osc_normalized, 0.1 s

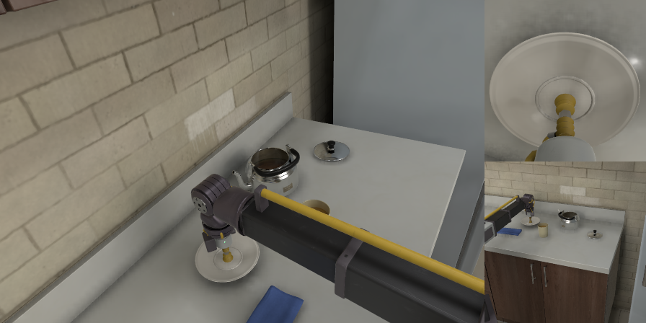R 572 -599 914, 0 0 -100, -16 99 0, 0. Camera 535 -63 1540, -5 -82 -57, -98 16 -14

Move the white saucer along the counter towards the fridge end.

[-0.025, -0.010, 0.127, 0.000, 0.000, 0.000, 1.00]
